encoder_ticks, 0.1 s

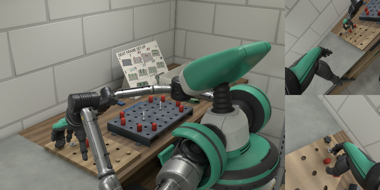R joints 101 7 -90 67 66 -62 43, 634 97 79, 0 -1 -100, 92 39 0, 54, tips 15 12 124, 23 81 126, 7 81 125, -10 41 66, -22 39 60. L joints 125 103 -73 124 104 -91 10, 359 382 270, 0 0 -100, -97 24 0, 96, tips 15 12 123, 21 -106 124, 4 -106 125, -13 -107 122, -28 -104 102. Torso joints 203. Base. Camera -306 920 804, 56 -73 -40, -79 -61 1
3196,2124,1022,2806,2801,1344,2540,54,15,12,124,23,81,126,7,81,125,-10,41,66,-22,39,60,3471,3224,1218,3455,3226,1018,2163,96,15,12,123,21,-106,124,4,-106,125,-13,-107,122,-28,-104,102,203,0,0,2048

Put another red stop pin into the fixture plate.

3190,2123,1020,2804,2796,1349,2541,48,15,18,124,23,76,126,7,76,125,-10,41,66,-21,39,60,3471,3224,1218,3455,3226,1018,2162,96,15,12,123,21,-106,124,4,-106,125,-13,-107,122,-28,-104,102,203,0,0,2048
